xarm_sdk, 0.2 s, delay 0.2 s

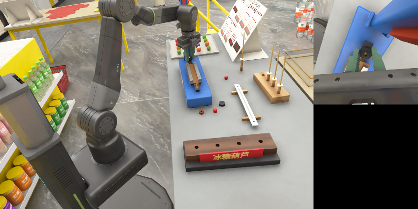R 646 1 97, 3 6 -100, 97 -22 2, 25. Base. Camera -206 -726 664, 50 63 -60, 70 -70 -15
arm.set_servo_cartesian([646.1, 1.5, 97.1, 179.0, -3.8, 77.1])
arm.set_gripper_position(193)
base.move(0.0, 0.0, 0.0)

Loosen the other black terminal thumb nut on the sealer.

arm.set_servo_cartesian([646.0, 1.6, 97.8, 176.2, -0.5, 128.8])
arm.set_gripper_position(0)
